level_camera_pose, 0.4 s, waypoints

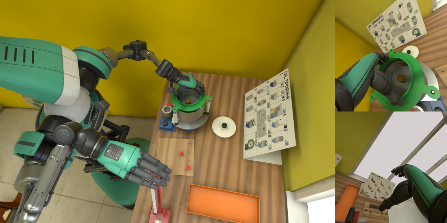R -92 558 148, 46 87 -19, 80 -50 -33, 96, tips 15 -12 123, 21 106 124, 4 106 125, -13 107 122, -28 104 102. L 35 881 598, 0 100 -1, -100 0 -7, 96, tips 15 23 117, 21 -113 120, 4 -114 122, -12 -108 121, -28 -105 102. Base. Camera 1129, -7 86 50, 100 8 0
R477640287546587481580450467096t500500500i500500500m500500500r500500500l500500500 L509720400500600499400500493096t500500500i500500500m500500500r500500500l500500500 B500500500

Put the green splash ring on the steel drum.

L509723400t500493502i499509503m500506501r501503501
